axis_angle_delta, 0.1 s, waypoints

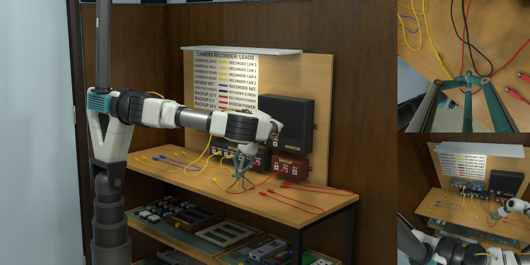R 463 -273 52, 4 42 -91, -7 -91 -42, 25, tips 0 14 194, -8 -16 192, 25 0 189. Base. Camera -1025 -1635 717, 66 71 -23, 73 -68 -1

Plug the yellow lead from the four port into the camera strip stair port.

position: 0.7 -0.1 -0.9; gripper: 0.1; thumb: 0.0 -2.9 0.5; index: 2.1 2.3 0.6; middle: -3.5 1.0 0.9
base: 0.0 0.0 0.0
